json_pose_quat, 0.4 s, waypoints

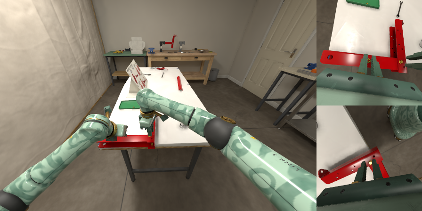R 555 41 98, 1 -6 -100, -96 26 -2, 18. L 545 186 112, 62 -9 -78, -10 -99 4, 11. Base. Head 0 35. Camera 178 1 532, 82 0 -57, 0 -100 0
{"right": {"position": [0.555, 0.041, 0.098], "rotation": [0.014, 0.607, -0.795, 0.024], "gripper": 0.018}, "left": {"position": [0.545, 0.186, 0.112], "rotation": [0.033, 0.943, -0.039, 0.328], "gripper": 0.011}, "base": [0.000, 0.000, 0.000], "head": [0.001, 0.612]}

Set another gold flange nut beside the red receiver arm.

{"right": {"position": [0.554, -0.028, 0.118], "rotation": [-0.001, 0.786, -0.603, 0.137]}, "left": {"position": [0.545, 0.112, 0.098], "gripper": 0.000}}
